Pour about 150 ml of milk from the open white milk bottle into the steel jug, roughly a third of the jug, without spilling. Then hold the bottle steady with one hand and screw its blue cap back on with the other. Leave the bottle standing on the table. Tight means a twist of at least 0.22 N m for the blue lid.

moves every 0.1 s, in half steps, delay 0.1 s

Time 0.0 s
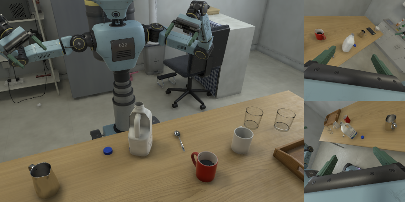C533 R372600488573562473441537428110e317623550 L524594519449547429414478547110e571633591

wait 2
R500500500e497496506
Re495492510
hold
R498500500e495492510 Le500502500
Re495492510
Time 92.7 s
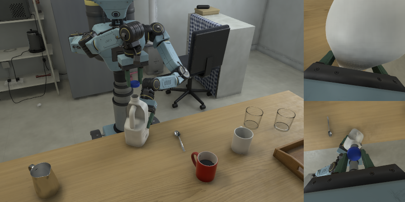C533 R476623469500600500410500456041e427598517 L477680473470558424407500536090e535667574

hold
hold
hold
hold
hold
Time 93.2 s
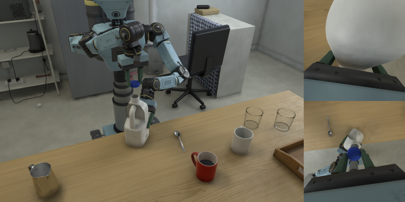C533 R476623469500600500410500456041e427598517 L477680473470558424407500536090e535667574

hold
hold
hold
hold
hold
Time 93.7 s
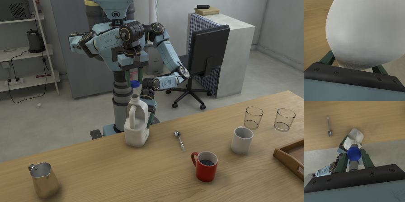C533 R476623469500600500410500456041e427598517 L477680473470558424407500536090e535667574

hold
hold
hold
R500510500
R498522502
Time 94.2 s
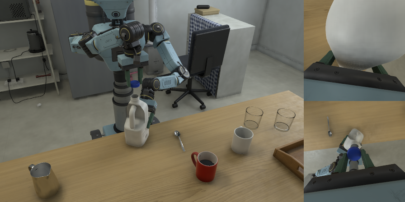C533 R476623469500600500410500456041e427598517 L477680473470558424407500536090e535667574

R496536504e468526477
R495542506e464524477
R498540504e469520485
R500532502e481512490
R500524502
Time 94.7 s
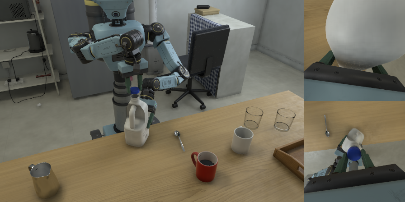C533 R475633469500600500410500456041e420604512 L477680473470558424407500537090e536667574

R500516500
R500512500
R500510500
hold
hold
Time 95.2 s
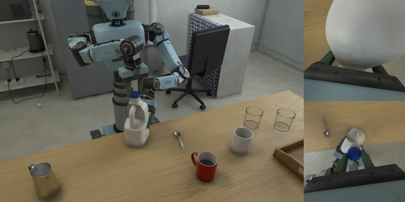C533 R475637469500600500410500456041e418606511 L477680473470558424407500537090e535667574

hold
hold
hold
hold
hold
